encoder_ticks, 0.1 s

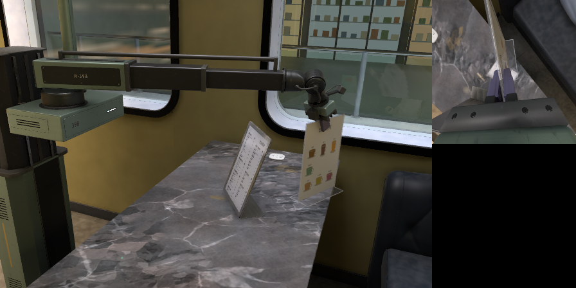R joints -16 233 234 18 -71 -45, 927 299 327, 23 36 -90, 84 -54 0, 5. Torso joints 772. Base. Camera 1015 -1037 725, -33 88 -35, 94 35 2
1871,233,234,2249,1236,1536,5,772,0,0,2048

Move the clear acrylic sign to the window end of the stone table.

1871,232,234,2250,1237,1536,0,772,2,53,2058
